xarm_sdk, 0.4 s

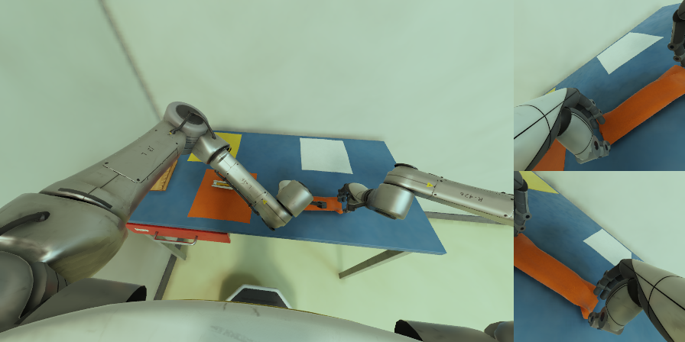R 498 -300 188, -2 0 -100, 100 5 -2, 32, tips 15 27 134, 25 74 135, 6 75 135, -11 75 131. L 485 -82 189, -3 -1 -100, -100 -7 3, 31, tips 15 -27 134, 24 -74 135, 7 -74 135, -11 -75 131. Base. Head 6 50. Camera 132 5 796, 64 7 -77, 11 -99 0
right.set_servo_cartesian([498.0, -300.2, 187.9, -179.1, 0.0, 93.1])
right.set_gripper_position(259)
right.move_thumb(14.6, 26.6, 134.1)
right.move_index(24.6, 74.0, 135.2)
right.move_middle(6.3, 74.9, 135.4)
right.move_ring(-11.4, 74.9, 131.5)
left.set_servo_cartesian([485.1, -81.7, 188.8, 178.3, -0.4, -86.2])
left.set_gripper_position(251)
left.move_thumb(14.8, -27.3, 134.0)
left.move_index(24.5, -73.8, 135.0)
left.move_middle(6.6, -74.4, 135.5)
left.move_ring(-11.4, -74.6, 131.3)
base.move(0.0, 0.0, 0.0)
head.move(6.0, 50.1)

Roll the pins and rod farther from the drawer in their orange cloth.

right.set_servo_cartesian([492.3, -297.5, 185.4, -173.5, 0.2, 93.1])
right.set_gripper_position(483)
right.move_thumb(12.2, 13.1, 134.1)
right.move_index(24.6, 88.3, 135.2)
right.move_middle(6.3, 88.5, 135.4)
right.move_ring(-11.4, 88.8, 131.5)
left.set_servo_cartesian([487.6, -81.7, 187.3, 171.8, 0.0, -86.2])
left.set_gripper_position(479)
left.move_thumb(12.8, -12.8, 134.0)
left.move_index(24.5, -88.4, 135.0)
left.move_middle(6.6, -88.1, 135.5)
left.move_ring(-11.4, -88.5, 131.3)
base.move(-0.2, 0.0, 0.0)
head.move(6.1, 50.1)
